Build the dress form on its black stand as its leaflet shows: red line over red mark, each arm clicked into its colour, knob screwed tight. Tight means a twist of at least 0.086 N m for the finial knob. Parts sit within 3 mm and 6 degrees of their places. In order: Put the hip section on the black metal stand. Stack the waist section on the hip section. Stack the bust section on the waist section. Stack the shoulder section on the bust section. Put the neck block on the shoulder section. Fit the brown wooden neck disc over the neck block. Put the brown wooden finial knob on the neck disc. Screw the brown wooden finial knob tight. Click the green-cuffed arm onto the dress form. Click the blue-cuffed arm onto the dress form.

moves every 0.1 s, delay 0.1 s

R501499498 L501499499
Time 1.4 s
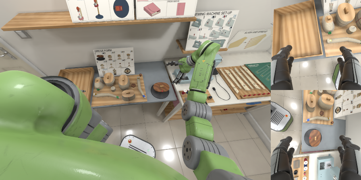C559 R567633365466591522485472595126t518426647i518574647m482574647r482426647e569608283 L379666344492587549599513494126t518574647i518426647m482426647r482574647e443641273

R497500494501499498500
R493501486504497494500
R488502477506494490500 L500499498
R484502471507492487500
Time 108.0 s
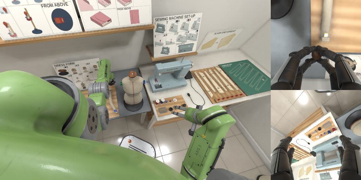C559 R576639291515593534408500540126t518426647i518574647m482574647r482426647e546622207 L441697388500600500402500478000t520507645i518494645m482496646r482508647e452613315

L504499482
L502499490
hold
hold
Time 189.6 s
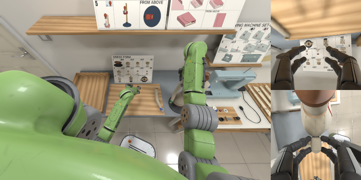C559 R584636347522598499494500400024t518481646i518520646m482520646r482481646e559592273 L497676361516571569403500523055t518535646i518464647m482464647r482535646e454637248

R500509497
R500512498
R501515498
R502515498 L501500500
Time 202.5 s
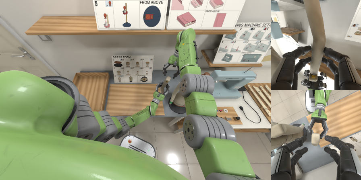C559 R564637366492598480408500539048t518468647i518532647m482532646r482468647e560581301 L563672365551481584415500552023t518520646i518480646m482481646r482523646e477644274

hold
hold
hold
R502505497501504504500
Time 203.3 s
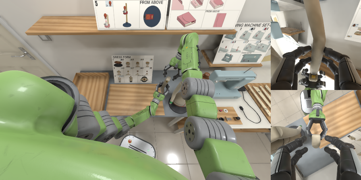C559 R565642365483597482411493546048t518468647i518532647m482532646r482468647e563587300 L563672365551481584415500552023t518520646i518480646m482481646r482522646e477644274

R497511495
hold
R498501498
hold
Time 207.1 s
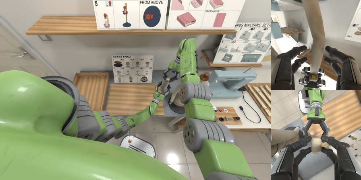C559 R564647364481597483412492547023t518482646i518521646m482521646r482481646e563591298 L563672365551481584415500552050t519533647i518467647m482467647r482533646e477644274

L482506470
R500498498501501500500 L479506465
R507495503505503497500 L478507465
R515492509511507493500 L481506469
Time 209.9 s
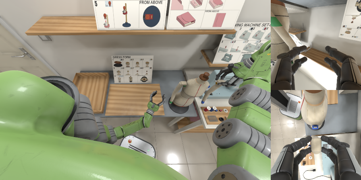C559 R641629343479598502505499600023t519482646i518521646m482521646r482481646e604578284 L550676345551481584415500552050t519533647i518467647m482467647r482533646e460647262

hold
hold
hold
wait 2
R496498499
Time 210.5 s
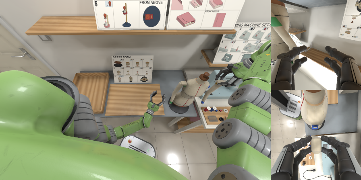C559 R641629343479598502505499600023t519482646i518521646m482521646r482481646e604579284 L550676345551481584415500552050t519533647i518467647m482467647r482533646e460647262

hold
hold
hold
hold
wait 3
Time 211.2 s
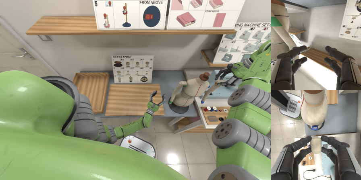C559 R641629343479598502505499600023t519482646i518521646m482521646r482481646e603579284 L550676345551481584415500552050t519533647i518467647m482467647r482533646e460647262

hold
R490501498500500499500
R482503497
R478504497500500499500e485514496 Le501500500
R479504498500500499500e486509497
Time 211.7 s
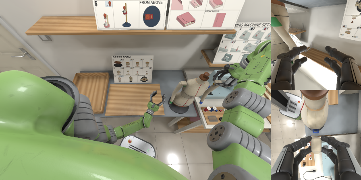C559 R637630343481598502505499600023t519482646i518521646m482521646r482481646e601583283 L550676345551481584415500552050t519533647i518467647m482467647r482533646e460647262

R485504498t500526488m500464481r500534483e491504497 Le503499501
R493503499500500500500e496501500
R498504499e499501501
R499504499e500502502
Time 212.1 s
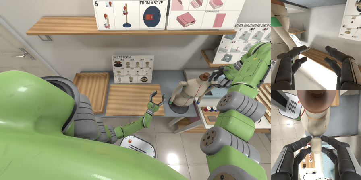C559 R632632343481598502505499600023t519482646i518521646m482521646r482481646e597586282 L550677345551481584415500552050t519533647i518467647m482467647r482533646e461647262

R499505499e500502500
R498505499
hold
hold
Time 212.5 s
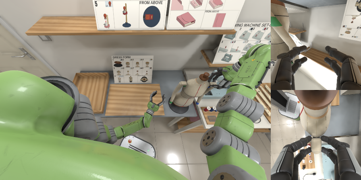C559 R632635343481598502505499600023t519482646i518521646m482521646r482481646e597587282 L550677345551481584415500552050t519533647i518467647m482467647r482533646e460647262

hold
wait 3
R499502499500499500500
R499506500
R499508500500499499500
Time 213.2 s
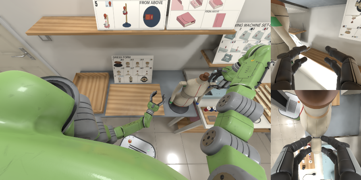C559 R632636343481598502505499600023t519482646i518521646m482521646r482481646e597588282 L550677345551481584415500552050t519533647i518467647m482467647r482533646e461647262

R498508499
R498512498
R498515499
R498515499
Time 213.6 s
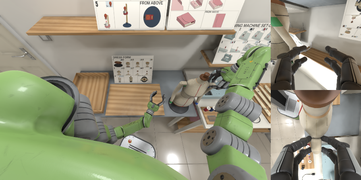C559 R633637344482598503504498600023t519482646i518521646m482521646r482481646e598589283 L551677345551481584415500552050t519533647i518467647m482467647r482533646e461647263

R498513499
R498507499
R497500499
R498495499
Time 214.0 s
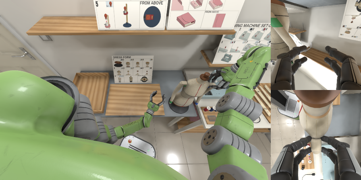C559 R633637344481598502504499600023t519482646i518521646m482521646r482481646e598589283 L551677345551481584415500552050t519533647i518467647m482467647r482533646e462647263

R498493499
R498492498
R498494498501500500500t500527487i500464482m500465482r500534482
L498499498
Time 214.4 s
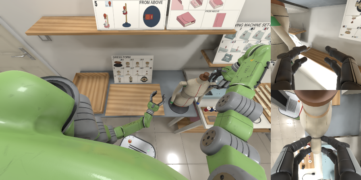C559 R632636343482598502504499600023t519482647i518521646m482520646r482481646e596588282 L550677345551481584415500552050t519533647i518467647m482467647r482533646e460647262

hold
hold
hold
hold
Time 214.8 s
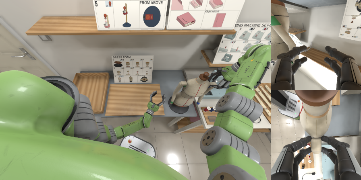C559 R632635343482598502504499600024t519482647i518521646m482521646r482481646e597588282 L550677345551481584415500552050t519533647i518467647m482467647r482533646e461647262

hold
R498501498
R498504498t500521491i500471487m500472488r500527488
Rt500507498i500490497m500490497r500510497
Rt500499500i500501500m500501500r500499500
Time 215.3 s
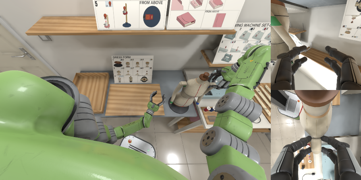C559 R632637343482598502504499600024t519482647i518521646m482521646r482481646e597589282 L550677345551481584415500552050t519533647i518467647m482467647r482533646e461647262

Rt500499500i500501500m500501500
Rt500498500i500501500m500501500r500499500
Rt500498500i500501500m500501500r500498500
Rt500493500i500505500m500505500r500495500
Rt500489500i500511500m500511500r500489500
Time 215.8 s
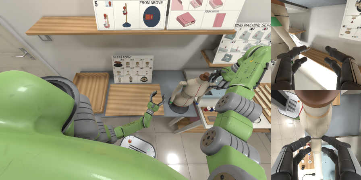C559 R632637343481598502504499600030t519478647i518524647m482524647r482478646e597589282 L550677345551481584415500552050t519533647i518467647m482467647r482533646e461647262

Ri500509500m500509500r500491500
Ri500504500m500504500
hold
hold
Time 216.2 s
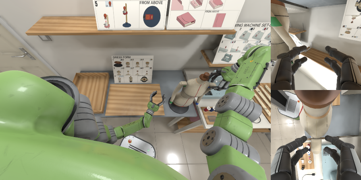C559 R632637343481598502504499600048t519468647i518532647m482532647r482469646e597589282 L550677345551481584415500552050t519533647i518467647m482467647r482533646e461647262

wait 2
R500490498
R503481497t500499500i500501500m500501500r500498500
R505475491
R507475481e503478490 Le501501501
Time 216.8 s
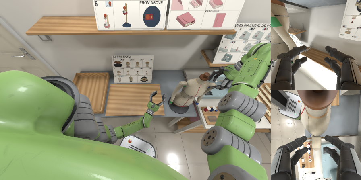C559 R633632342481598502504499600049t519467647i518532647m482532647r482468646e597586282 L550677345551481584415500552050t519533647i518467647m482467647r482533646e461647262

R508481469m500501500
R507489461
R507494462
R505496470
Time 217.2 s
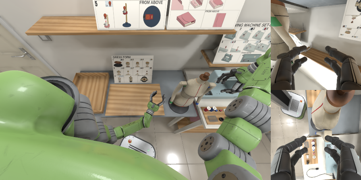C559 R637625329482598503504498600050t519467647i518533647m482533647r482467646e597581274 L550676345551481584415500552050t519533647i518467647m482467647r482533646e460647262

R502498484
hold
hold
R498499500
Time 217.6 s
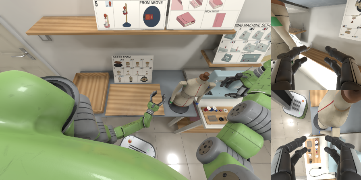C559 R639624324481598503504498600050t519467647i518533647m482533647r482467646e597581269 L550677345551481584415500552050t519533647i518467647m482467647r482533646e461647263

hold
hold
hold
hold
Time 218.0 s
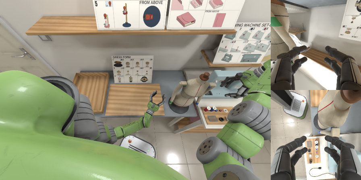C559 R639624324481598502504498600050t519467647i518533647m482533647r482467646e597580269 L550677345551481584415500552050t519533647i518467647m482467647r482533646e460647262

hold
hold
hold
hold
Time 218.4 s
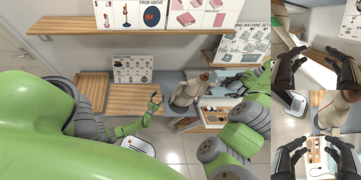C559 R639624324481598502504499600050t519467647i518533647m482533647r482467646e597580269 L550677345551481584415500552050t519533647i518467647m482467647r482533646e460647262

hold
hold
hold
hold
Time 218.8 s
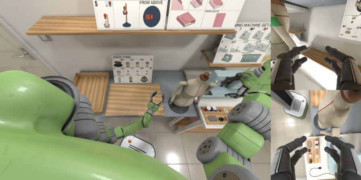C559 R639624324481598502504499600050t519467647i518533647m482533647r482467646e597580269 L550677345551481584415500552050t519533647i518467647m482467647r482533646e460647262

done
